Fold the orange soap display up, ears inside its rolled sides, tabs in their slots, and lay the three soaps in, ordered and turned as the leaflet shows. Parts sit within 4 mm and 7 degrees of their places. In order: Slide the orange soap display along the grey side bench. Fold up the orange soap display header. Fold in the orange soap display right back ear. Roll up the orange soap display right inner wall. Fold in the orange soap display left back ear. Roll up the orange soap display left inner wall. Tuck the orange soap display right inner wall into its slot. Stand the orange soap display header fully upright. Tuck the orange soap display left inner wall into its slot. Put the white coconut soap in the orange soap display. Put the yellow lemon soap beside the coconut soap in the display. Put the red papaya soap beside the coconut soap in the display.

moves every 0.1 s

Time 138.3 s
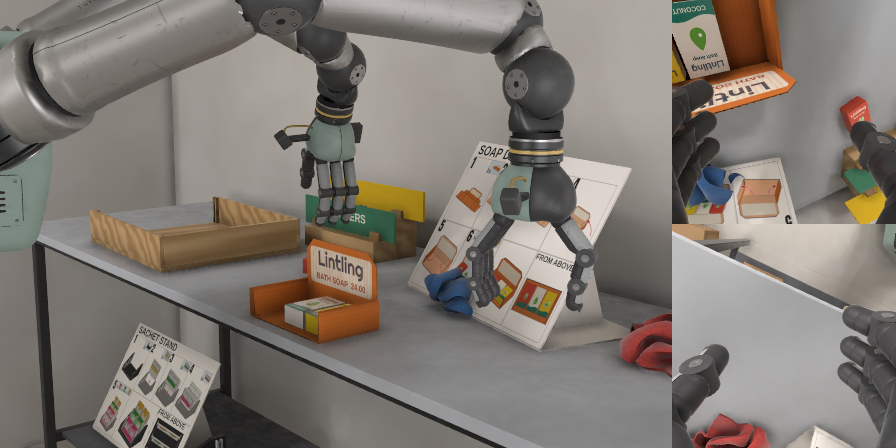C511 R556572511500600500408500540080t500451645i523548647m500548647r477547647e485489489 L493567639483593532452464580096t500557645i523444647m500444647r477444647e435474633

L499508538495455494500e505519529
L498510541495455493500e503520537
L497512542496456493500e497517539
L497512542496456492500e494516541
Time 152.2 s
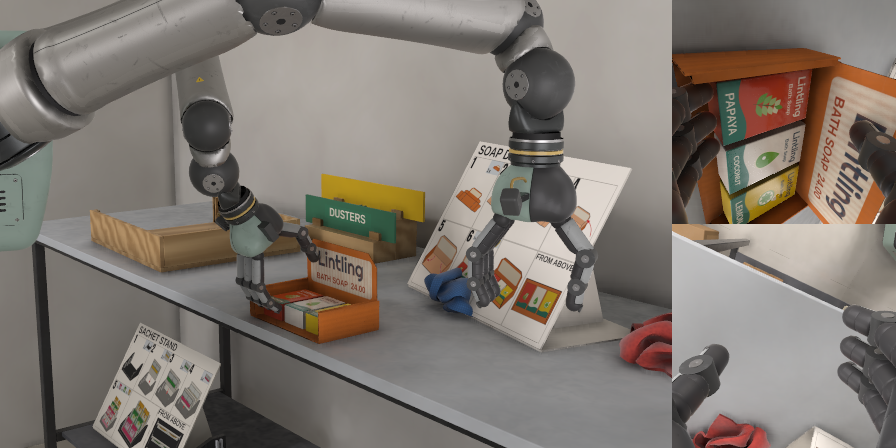C511 R556573511500600500408500540080t500451645i523548647m500548647r477547647e485489489 L480599632547581536564441549095t500557645i523444647m500444647r477445647e436487655

L488478493
L488470498499498500500
L486469510493489502500
L482473523487479505500
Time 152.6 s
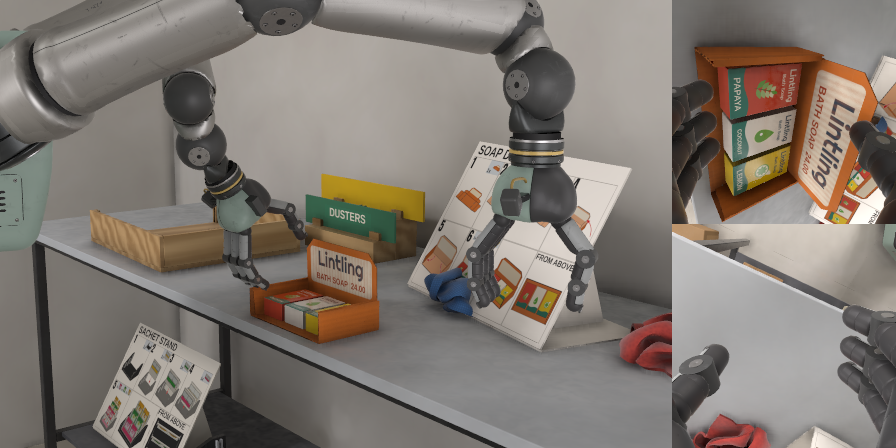C511 R556573511500600500408500540080t500451645i523548647m500548647r477547647e485489489 L475588631543583536561444556095t500557645i523444647m500444647r477445647e430479658

L478478535482471508500e458490549
L475480543479465509500
L474481545478464509500
L473481546478464510500
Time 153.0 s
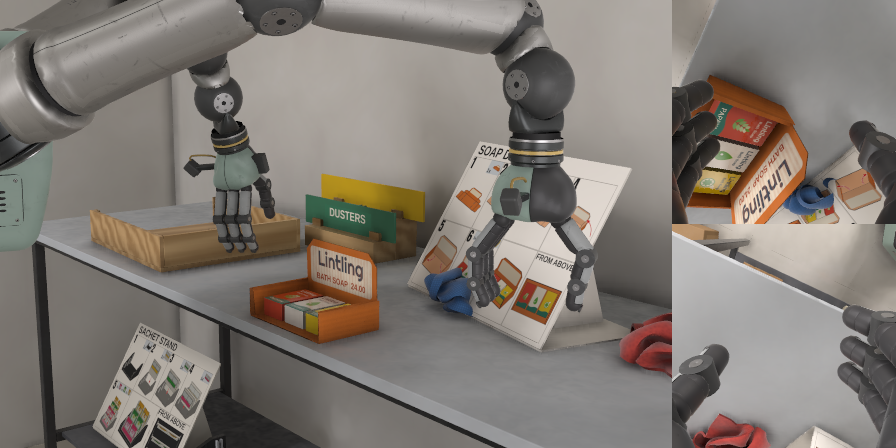C511 R556573511500600500408500540080t500451645i523548647m500548647r477547647e485489489 L464579648518596524530472591095t500557645i523444647m500444647r477445647e408478681

L473481545478464510500
L475483542480466509500
L484490526488479505500
hold
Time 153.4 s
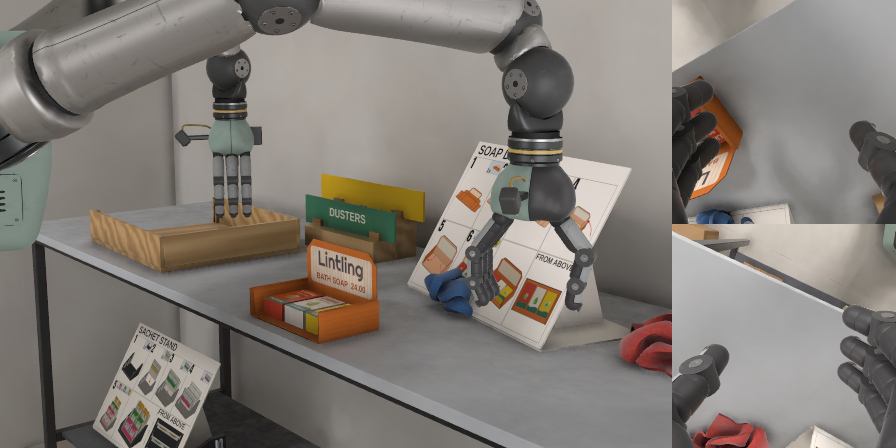C511 R556572511500600500408500540080t500451645i523548647m500548647r477547647e485489489 L454573665501600500487501599095t500557645i523444647m500444647r477445647e388484696

L500499500
Le504496496
hold
L498499500500500500500
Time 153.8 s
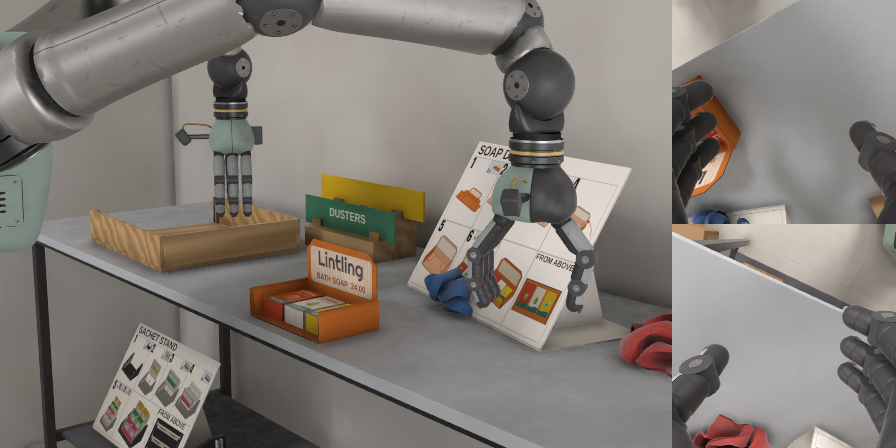C511 R556573511500600500408500540080t500451645i523548647m500548647r477547647e485489489 L455573665500600500487500599095t500557645i523444647m500444647r477445647e388483695

hold
hold
hold
hold
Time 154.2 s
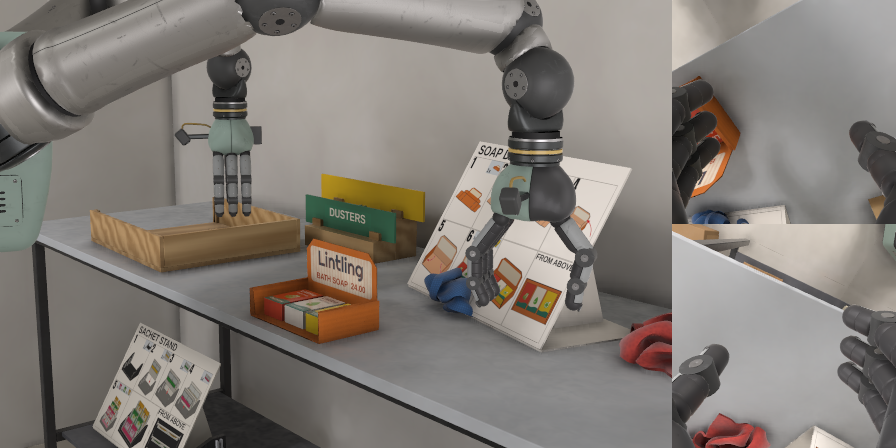C511 R556572511500600500408500540080t500451645i523548647m500548647r477547647e485489489 L454572665500600500487500599095t500557645i523444647m500444647r477445647e388483695

hold
hold
hold
hold
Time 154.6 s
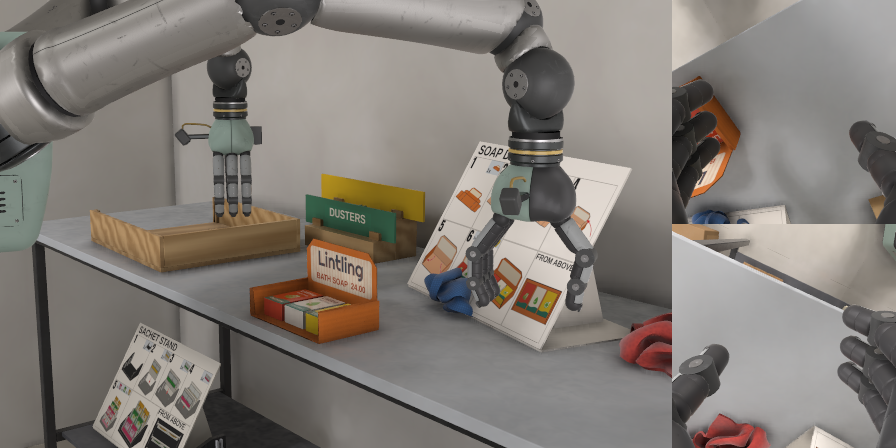C511 R556572511500600500408500540080t500451645i523548647m500548647r477547647e485489489 L454572665500600500487500599095t500557645i523444647m500444647r477445647e388483695

hold
hold
hold
hold
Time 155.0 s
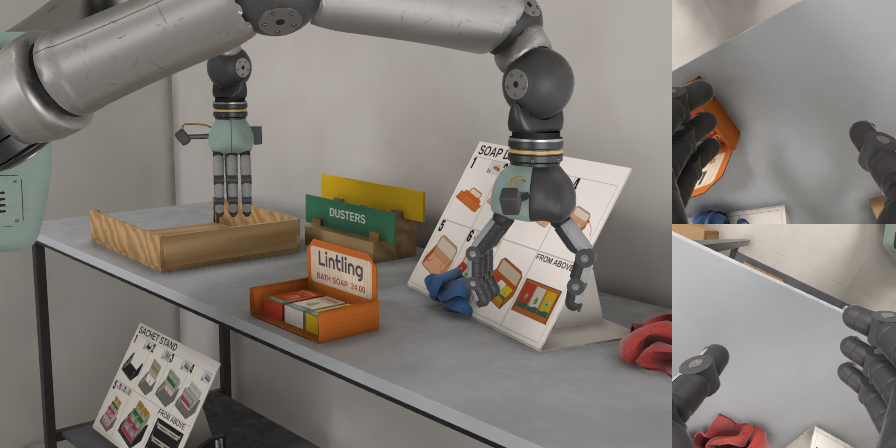C511 R556572511500600500408500540080t500451645i523548647m500548647r477547647e485489489 L454572665500600500487500599095t500557645i523444647m500444647r477445647e388483695

done
